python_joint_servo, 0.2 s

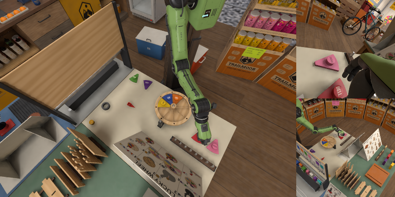R joints 29 0 73 -65 0, 650 -154 55, 0 0 -100, 100 0 0, 49, tips 15 15 124, 24 79 125, 6 79 126, -10 40 66. Torso joints 806. Base. Camera 755 -440 849, -46 4 -89, 22 97 -6
arm.servo_j([0.514, -0.001, 1.273, -1.143, -0.003])
arm.gripper.move(0.049)
arm.move_thumb(0.015, 0.015, 0.124)
arm.move_index(0.024, 0.079, 0.125)
arm.move_middle(0.006, 0.079, 0.126)
arm.move_ring(-0.010, 0.040, 0.066)
torso.move(0.806)
base.move(0.000, 0.000, 0.000)

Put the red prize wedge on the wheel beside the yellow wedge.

arm.servo_j([0.511, -0.001, 1.260, -1.126, -0.002])
arm.gripper.move(0.042)
arm.move_thumb(0.015, 0.020, 0.124)
arm.move_index(0.024, 0.075, 0.125)
arm.move_middle(0.006, 0.074, 0.125)
